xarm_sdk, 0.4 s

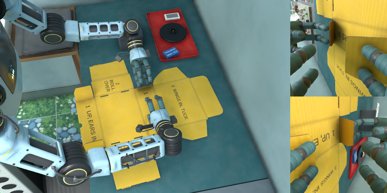R 518 -56 85, -1 89 -46, 0 46 89, 57, tips 19 -37 131, 19 37 131, -19 37 131, -19 -37 131. L 517 72 85, 1 -88 -47, 0 47 -88, 57, tips 18 37 131, 19 -37 131, -19 -37 131, -19 36 132. Base. Camera 346 -615 1022, 14 54 -83, 97 -26 -1
right.set_servo_cartesian([518.5, -55.7, 84.6, 117.6, -0.3, -179.5])
right.set_gripper_position(435)
right.move_thumb(18.9, -36.6, 131.0)
right.move_index(18.6, 36.8, 130.9)
right.move_middle(-18.6, 36.7, 130.9)
right.move_ring(-18.6, -37.2, 131.1)
left.set_servo_cartesian([517.3, 72.0, 84.6, -117.8, 0.0, -179.5])
left.set_gripper_position(437)
left.move_thumb(18.4, 36.9, 131.0)
left.move_index(18.6, -36.7, 131.2)
left.move_middle(-18.6, -36.6, 131.2)
left.move_ring(-18.6, 35.6, 131.6)
base.move(0.0, 0.0, 0.0)

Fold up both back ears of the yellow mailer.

right.set_servo_cartesian([517.8, -37.1, 57.1, 119.9, -0.2, -179.6])
right.set_gripper_position(438)
right.move_thumb(19.0, -36.4, 131.0)
right.move_index(18.6, 37.1, 130.9)
right.move_middle(-18.6, 37.1, 130.9)
right.move_ring(-18.6, -36.6, 131.1)
left.set_servo_cartesian([517.9, 52.9, 57.1, -119.8, 0.0, -179.5])
left.move_thumb(18.4, 36.3, 131.0)
left.move_index(18.6, -36.9, 131.2)
left.move_middle(-18.6, -36.9, 131.2)
left.move_ring(-18.6, 37.4, 130.7)
